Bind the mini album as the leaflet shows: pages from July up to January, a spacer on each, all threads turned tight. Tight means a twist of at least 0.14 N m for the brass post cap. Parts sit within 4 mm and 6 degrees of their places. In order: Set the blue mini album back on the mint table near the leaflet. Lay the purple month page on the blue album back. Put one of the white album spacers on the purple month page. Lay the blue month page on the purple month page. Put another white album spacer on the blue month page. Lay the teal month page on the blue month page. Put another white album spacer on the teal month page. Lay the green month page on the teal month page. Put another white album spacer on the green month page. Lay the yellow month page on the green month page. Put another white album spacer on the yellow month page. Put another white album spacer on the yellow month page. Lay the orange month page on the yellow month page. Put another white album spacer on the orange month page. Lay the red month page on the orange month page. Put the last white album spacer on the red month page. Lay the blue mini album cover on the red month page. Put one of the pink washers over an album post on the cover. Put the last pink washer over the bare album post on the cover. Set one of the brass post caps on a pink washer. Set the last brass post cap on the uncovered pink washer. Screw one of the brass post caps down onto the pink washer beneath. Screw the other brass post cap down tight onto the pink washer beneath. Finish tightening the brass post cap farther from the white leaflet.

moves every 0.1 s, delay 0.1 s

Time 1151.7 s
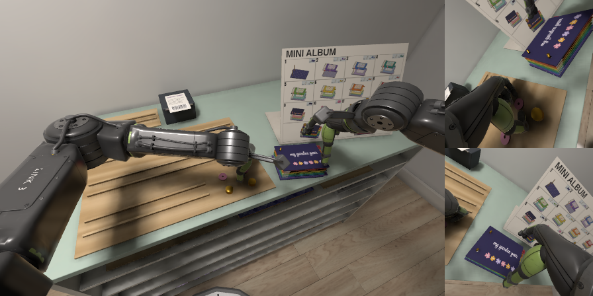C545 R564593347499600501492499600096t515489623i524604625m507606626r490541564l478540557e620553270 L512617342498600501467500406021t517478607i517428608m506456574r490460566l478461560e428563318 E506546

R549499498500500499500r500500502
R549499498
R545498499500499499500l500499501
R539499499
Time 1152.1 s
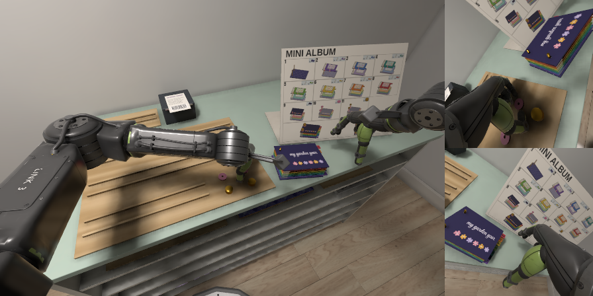C545 R586592347500600501492499600096t515489623i524604625m507606626r490540566l478540559e625553258 L512617342498600501467500406021t517478607i517428607m506456574r490460566l478461560e427563318 E506546

R532499498
R523499498l501500500e503496492
R516498499
R508498500
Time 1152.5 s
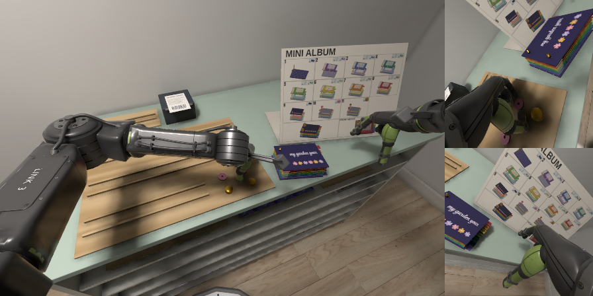C545 R599593346500600500491500600096t515489623i524604625m507606626r490540566l479539559e627552252 L512617342498600501467500406021t517478607i517428607m506456574r490460566l478461560e427563319 E506546

hold
R499499499
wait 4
R498498499
hold
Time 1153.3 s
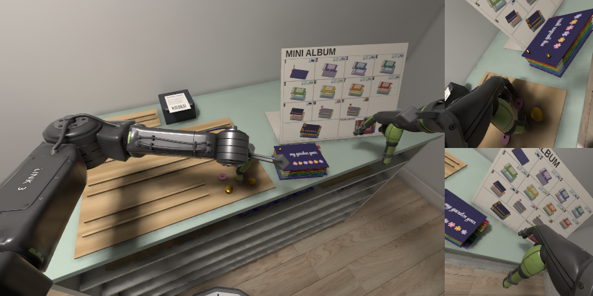C545 R600592346500600501491499600096t515489623i524604625m507606626r490540566l479539559e627552251 L512617342498600501467500406021t517478607i517428607m506456574r490460566l478461560e427563318 E506546

hold
hold
Lt500495500i500505501
Li501505500
hold
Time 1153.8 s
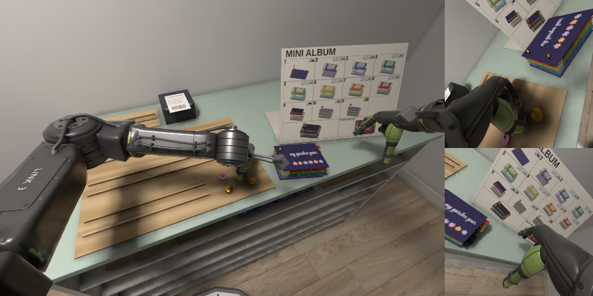C545 R600592346500600501492499600096t515489623i524604625m507606626r490540566l479539559e627552251 L512617343498600501467500406018t517476607i517430608m506456574r490460566l478461560e427563318 E506546

Li501505500
Li500505500
R499499499 Lt500503500
Li500505500
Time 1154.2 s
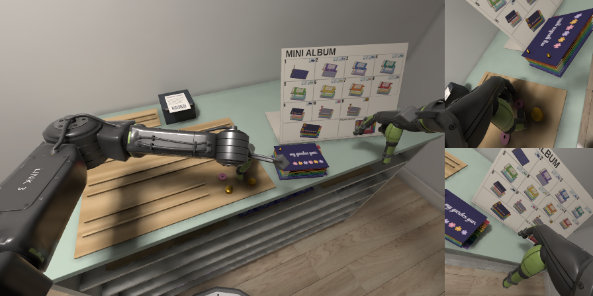C545 R600592346500600501491499600096t515489623i524604625m507606626r490540566l479539559e627552251 L512617342498600501467500406012t517473607i518436607m506456574r490460566l478461560e427563318 E506546

Li500505500
hold
Li500505500
Lt500499500i500501500
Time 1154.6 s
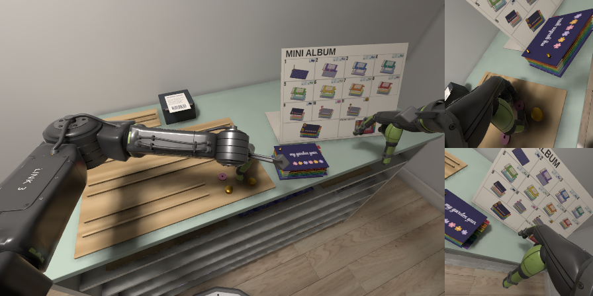C545 R600592346500600501491499600096t515489623i524604625m507606626r490540566l479539559e627552251 L512617342498600501467500406013t517476607i518440608m506456574r490460566l478461560e427563318 E506546

Lt500496499i500502499m500500498r500500499l500500499
Lm500500497r500500497l501500497
Lt501496499i501503499m500500497
L499495500m500500497r500500497
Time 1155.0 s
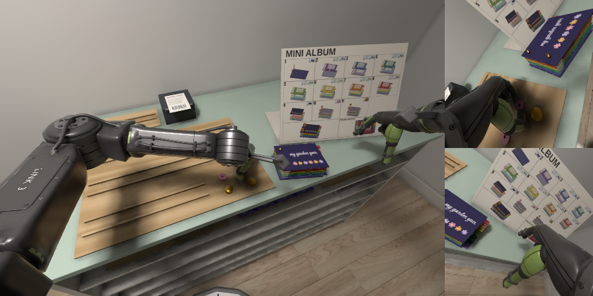C545 R600592346500600501492499600096t515489623i524604625m507606626r490540566l479539559e627552251 L512617342498600501467500406011t517474607i518440608m506456572r490460564l479461558e427563319 E506546

L499488500m500500497r500500497l500499498
L500479500
L500470499m500500497r500499498l500499498
L506463501e507479503
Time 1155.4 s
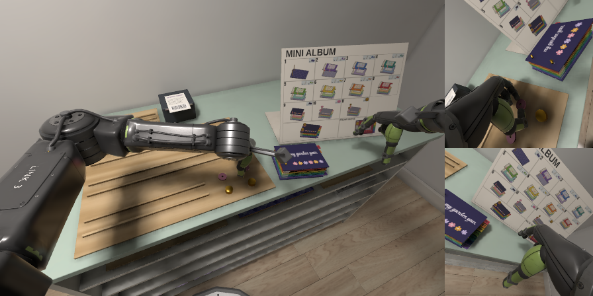C545 R600592346500600500492500600096t515489623i524604625m507606626r490540566l479539559e627552251 L512610343498600501467500405010t518473607i519440609m506456569r490460561l479460555e427561319 E506546

L514459505500501501500e515476504
L524466511e526479505
L535483515500501500500e536490503
L537497516e538499502
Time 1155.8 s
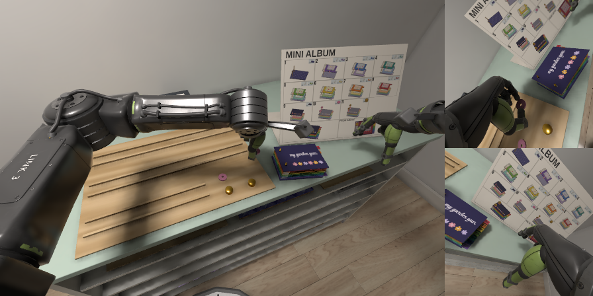C545 R600593346500600500492500600096t515489623i524604625m507606626r490540566l479539559e627552251 L520596346497600501467500406010t518473607i519440609m506456567r490459560l478460555e434551320 E506546

L532504514e533501500
L524509511e526504499
L517508507e518506498
L509506504
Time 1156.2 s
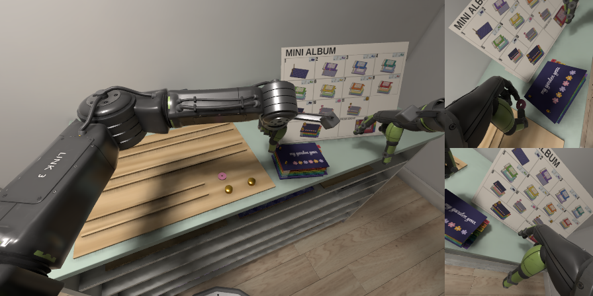C545 R600592346500600501492499600096t515489623i524604625m507606626r490540566l479539559e627552251 L533597352496600501466499406010t518473607i519440609m506456567r490459560l478460555e448551320 E506546

L503502501
hold
L499499499
hold
L500499500500500498500t499499499i500504498
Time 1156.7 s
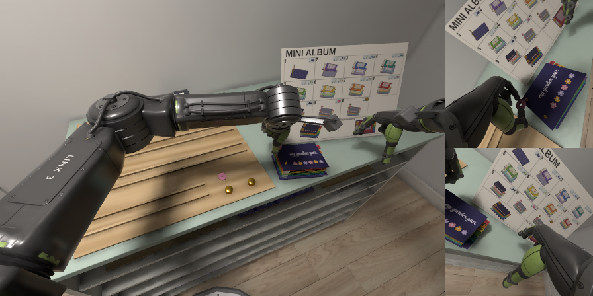C545 R600592346500600501491500600096t515489623i524604625m507606626r490540566l479539559e627552251 L535599353497600501466500406010t518473607i519440609m506456567r490459560l478460555e451553320 E506546

L503500502501500497500
L505501503501500495500
L505501503502500494500
L504502502502500495500
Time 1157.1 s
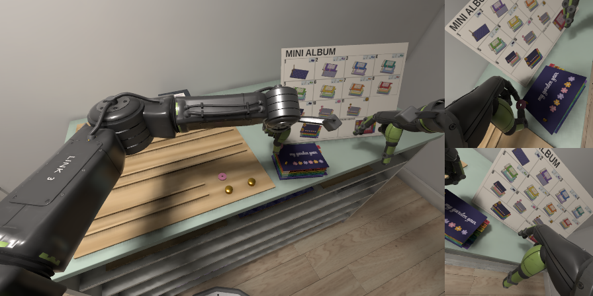C545 R600592346500600501492499600096t515489623i524604625m507606626r490540566l479539559e627552251 L537600354501600502466502406010t517474607i518440608m506456567r490459560l478460555e450554320 E506546

L502504501501500497500
L501504500
hold
L499500499
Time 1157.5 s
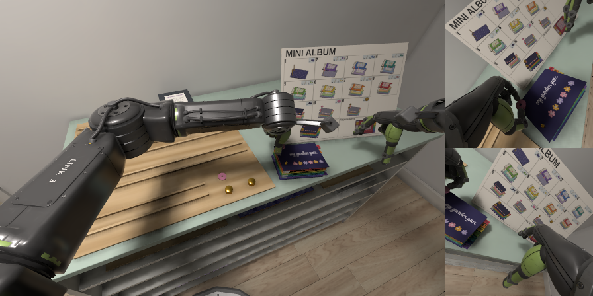C545 R600592346500600501492499600096t515489623i524604625m507606626r490540566l479539559e627552251 L539602355506600503466505406011t517474607i518440608m506456567r490459560l478460555e450556320 E506546

hold
hold
L499499499
L499501499
L499503499
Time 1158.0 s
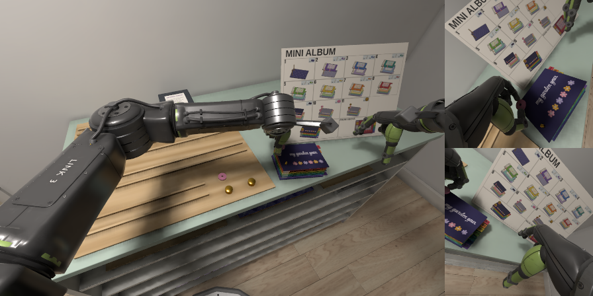C545 R600592346500600501492499600096t515489623i524604625m507606626r490540566l479539559e627552251 L539602355506600503466505406011t517474607i518440608m506456567r490459560l478460555e450557320 E506546

L499504499
L499504499
L499504499
L499502499
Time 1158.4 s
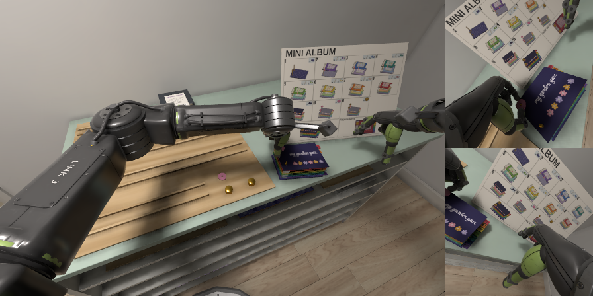C545 R600592346500600501492499600096t515489623i524604625m507606626r490540566l479539559e627552251 L539604355506600504466505406010t517474607i518440608m506456567r490459560l478460555e450558320 E506546

hold
hold
Lt499499499i501503498
Lt499500500i500501500
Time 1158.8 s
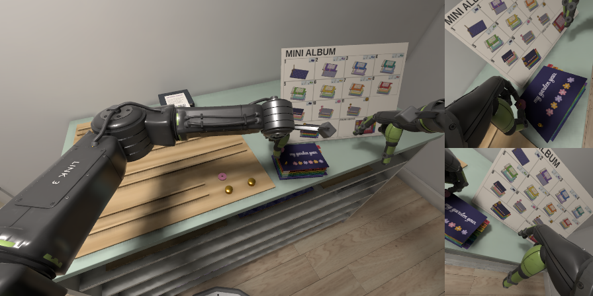C545 R600592346500600501491499600096t515489623i524604625m507606626r490540566l479539559e627552251 L539605355506600503466505406010t517474607i518440608m506456567r490459560l478460555e450558320 E506546

Lt500501500i500499500
L499497500t500504500i499496500
L499490500t500506500i499494500
L498483498t500506500i499488500m500500503r500500502l500500502
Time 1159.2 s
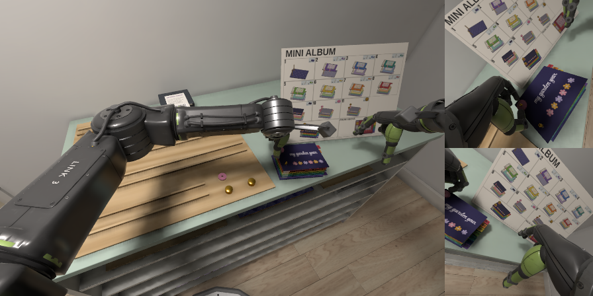C545 R600592346500600501492500600096t515489623i524604625m507606626r490540566l479539559e627552251 L539604355506600503466505406014t517476607i518438608m506456567r490459560l478460555e450558320 E506546

L491477495t500502499m500500505l500502503
L481476492500500501500t500499499i499494499m500500506l500501504e485485502
L467483486500500502500r500500502l501501503e473486502
L456494481500500503500r500500502
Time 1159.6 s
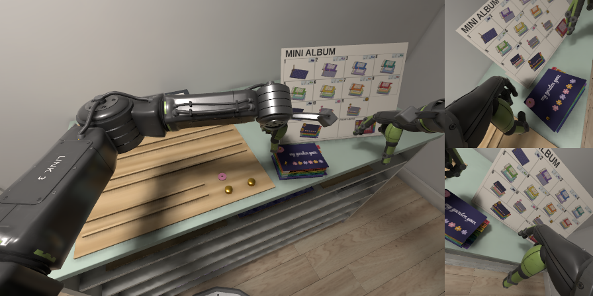C545 R600592346500600501491499600096t515489623i524604625m507606626r490540566l479539559e627552251 L533595353505600504466505406022t517479606i517428608m506456572r490459562l478461558e446553320 E506546

L450501478499500503500m500500501r500500502
L449505478499500503500r500500502l500500501
L453513479499500503500
L457520481499500503500e463507491
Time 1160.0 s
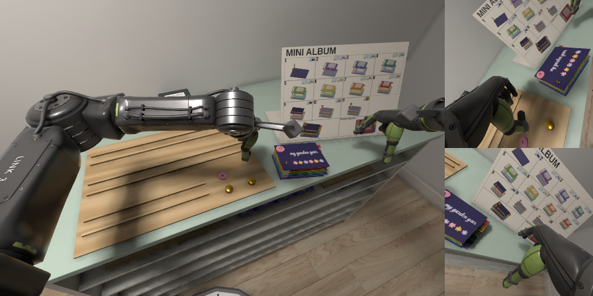C545 R600592346500600501491499600096t515489623i524604625m507606626r490540566l479539559e627552251 L512596344501600503466503406021t517478606i517428607m506456574r490459565l479461559e428552319 E506546

Re499499501 L465523484r500501501
L472522487499499502500
L480518491499499502500
L486514494
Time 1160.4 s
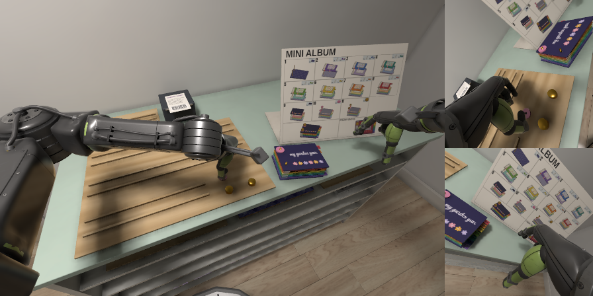C545 R600592346500600501491499600096t515489623i524604625m507606626r490540566l479539559e627552251 L498607337498600502467501406021t517478606i517428607m506456574r490460566l479461560e414556316 E506546

L493506496
hold
L499499500
hold
hold
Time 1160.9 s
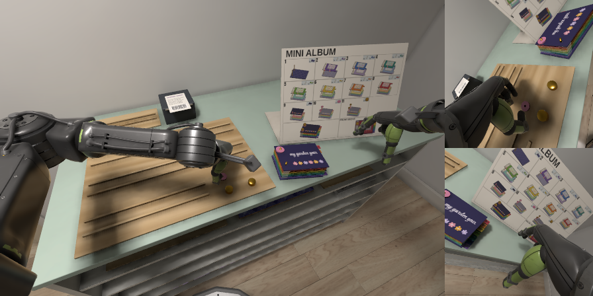C545 R600592346500600501492500600096t515489623i524604625m507606626r490540566l479539559e627552251 L496609336498600501467501406021t517478606i517428607m506456574r490460566l479461560e411558314 E506546

L499499499
L499502499
L499506499
L499510499
L499513499
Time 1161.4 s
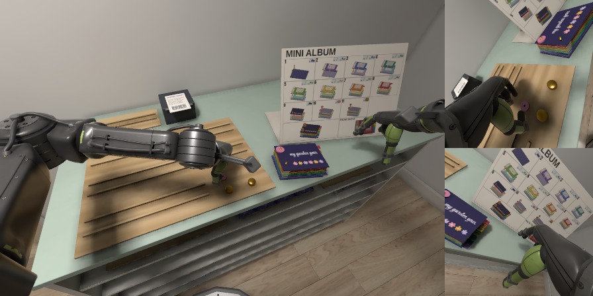C545 R600592346500600501492499600096t515489623i524604625m507606626r490540566l479539559e627552251 L496611336498600501467500406021t517478606i517428607m506456574r490460566l479461560e411559314 E506546

L499512499
L499509499
L499505499
L499502499
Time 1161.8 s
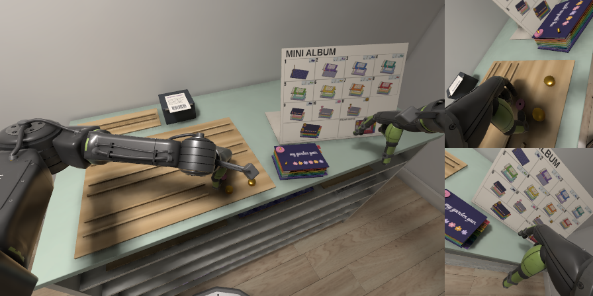C545 R600592346500600501492500600096t515489623i524604625m507606626r490540566l479539559e627552251 L496616336498600501467500406021t517478606i517428607m506456574r490460566l479461560e411562314 E506546

hold
hold
Lt500495500i500505500
hold
hold
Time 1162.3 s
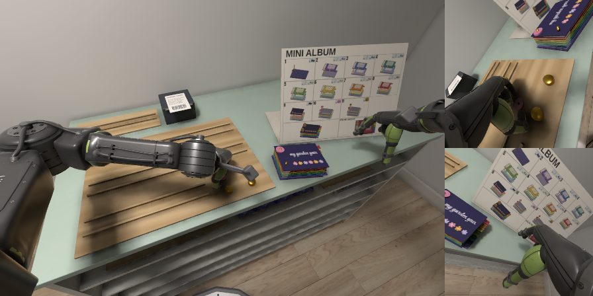C545 R600592346500600501491499600096t515489623i524604625m507606626r490540566l479539559e627552251 L496617336498600501467501406020t517478606i517428607m506456574r490460566l479461560e411563314 E506546

Li500505500
hold
Lt501499500i501504500
Lt501497500i501504500
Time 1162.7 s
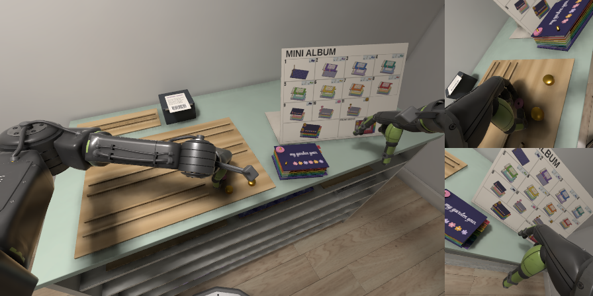C545 R600592346500600501492500600096t515489623i524604625m507606626r490540566l479539559e627552251 L496617336498600501467501406012t517473606i517435607m506456574r490460566l479461560e411563314 E506546

Li501504500
Lt500501500i500501500
Lt500499499i500502499m500500498r500499498l500500498
Lm500500497r500500497l501500497
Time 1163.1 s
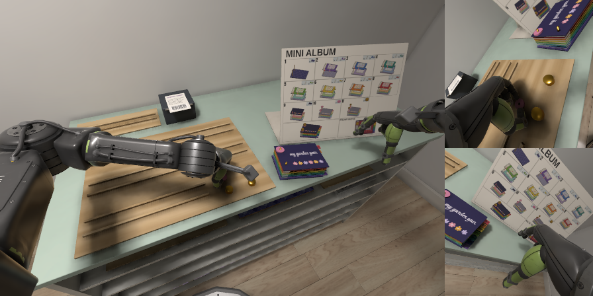C545 R600592346500600501491499600096t515489623i524604625m507606626r490540566l479539559e627552251 L496617336498600501467501406011t517472607i518437608m506456574r490460566l479461560e411563314 E506546

Lt500496499i500503499m500500497
L500498499t500497499m500500497r500500497l501499497
L499492499m500500497
L499483500m500500497r500499498
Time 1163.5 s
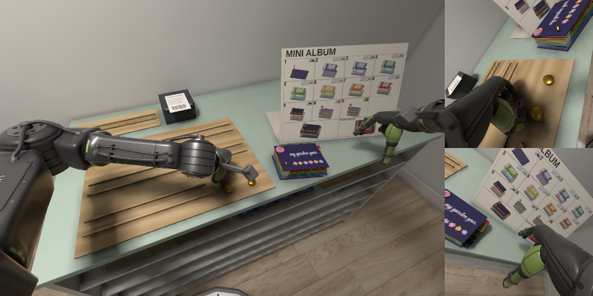C545 R600592346500600501492499600096t515489623i524604625m507606626r490540566l479539559e627552251 L496616336498600501467500406010t517472607i518437608m506456571r490460563l479461557e411563314 E506546

L501473500t500498499r500499498l500499499
L505467499500501500500
L515463500
L527464502e529477512
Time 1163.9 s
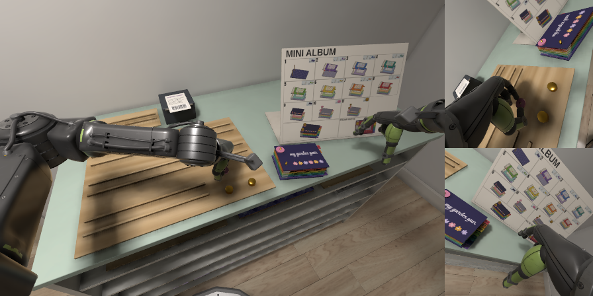C545 R600592346500600501491500600096t515489623i524604625m507606626r490540566l479539559e627552251 L497606336498600501466501406009t517471607i518437608m506456568r490459560l479459555e412558315 E506546

Re500499501 L539474503
L546486503500501500500
L549495503
L546502503
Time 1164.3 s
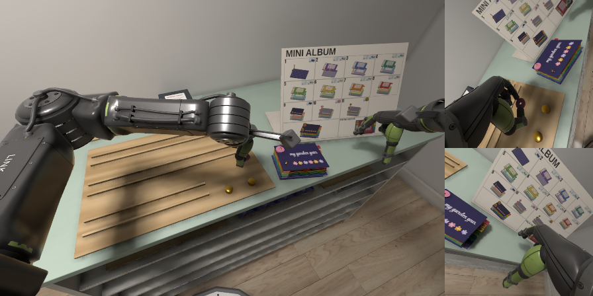C545 R600592346500600501492499600096t515489623i524604625m507606626r490540566l479539559e627552251 L513595338497600501466500406009t517470607i518437608m506456568r490459560l479459555e428550320 E506546

L540505503
L532508502
L523508501
L515507500
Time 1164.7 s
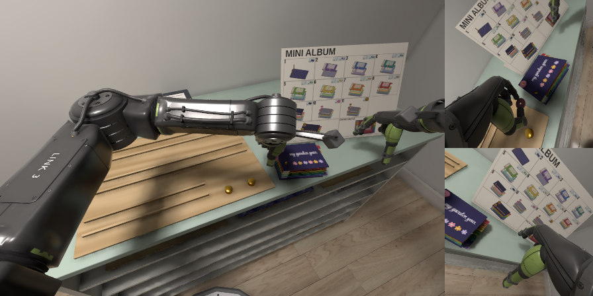C545 R600592346500600501492500600096t515489623i524604625m507606626r490540566l479539559e627552251 L531597339497600501465500406009t517470607i518437608m506456568r490459560l479459555e445552321 E506546

L506504500
L501501499
hold
hold
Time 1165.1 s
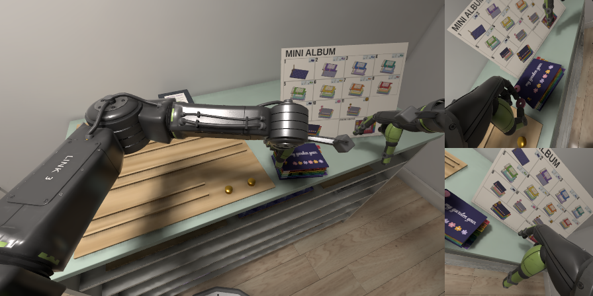C545 R600592346500600501492499600096t515489623i524604625m507606626r490540566l479539559e627552251 L535600340497600502465501406009t517470607i518437608m506456568r490459560l479459555e450553320 E506546

L503499500499500499500
L507500500499500498500
L508501500499500497500
L508501500499500496500
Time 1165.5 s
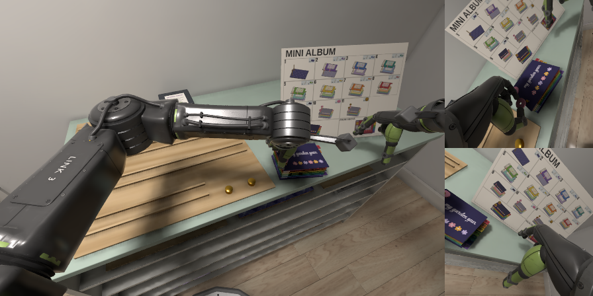C545 R600592346500600501491499600096t515489623i524604625m507606626r490540566l479539559e627552251 L537600340499600501465500406009t517470607i518437608m506456568r490459560l479459555e451554320 E506546

L505503500
L502504499
L500502499
hold
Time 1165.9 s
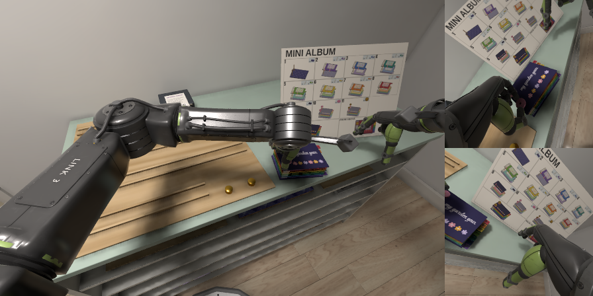C545 R600592346500600501492500600096t515489623i524604625m507606626r490540566l479539559e627552251 L540602340502600500465501406009t517470607i518437608m506456568r490459560l479459555e452556320 E506546

hold
L498500499
L498502499
L499504500
L499504500
L499504499e500499500
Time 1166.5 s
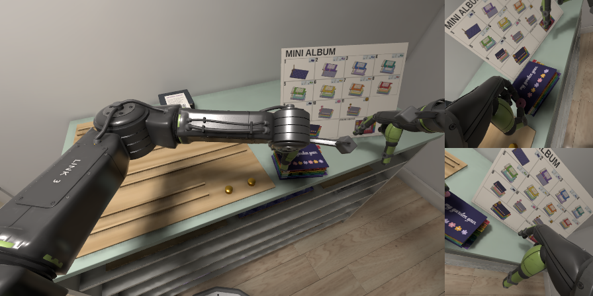C545 R600592346500600501492499600096t515489623i524604625m507606626r490540566l479539559e627552251 L540603340502600500465501406009t517470607i518437608m506456568r490459560l479459555e452557320 E506546

L499504499
L499502499
hold
hold
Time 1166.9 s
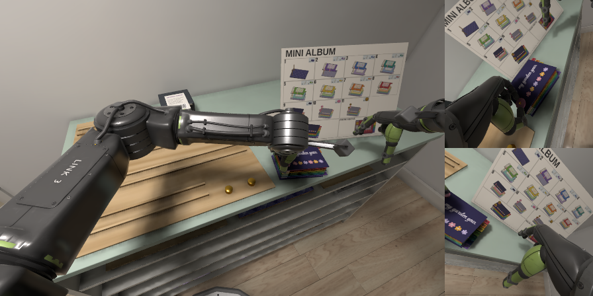C545 R600592346500600501492500600096t515489623i524604625m507606626r490540566l479539559e627552251 L540605340502600500465501406009t517470607i518437608m506456568r490459560l479459555e452557320 E506546

hold
Lt500499499i501502499
L499497499t500501500i500501500
L499492499t500502500i500498500
L498485499t500505501i499495500
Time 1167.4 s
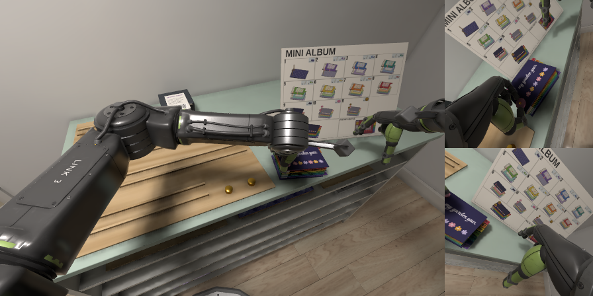C545 R600592346500600501492499600096t515489623i524604625m507606626r490540566l479539559e627552251 L540604340502600500465501406009t517471607i518437608m506456568r490459560l479459555e452557320 E506546

L493479497t499507500i499490500m500500502r500500501l500501501
L489477495i499492500m500500504r500500502l500500502
L486479493m500500505r500500503l500500502
L486483494m500500504r500500503l500500502
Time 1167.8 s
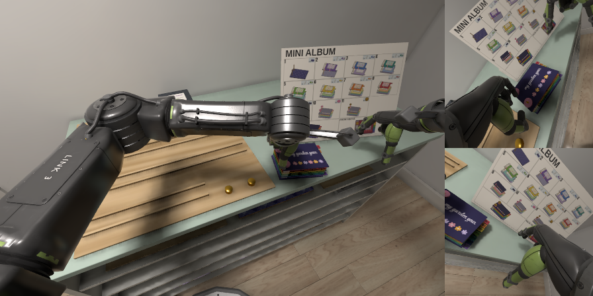C545 R600592346500600501491499600096t515489623i524604625m507606626r490540566l479539559e627552251 L537596339502600500465501406020t517478607i517428608m506457570r490459562l478460556e450553320 E506546

L491490496m500500503l500500502
Lr500500502
Ll500500501
Lr500500502
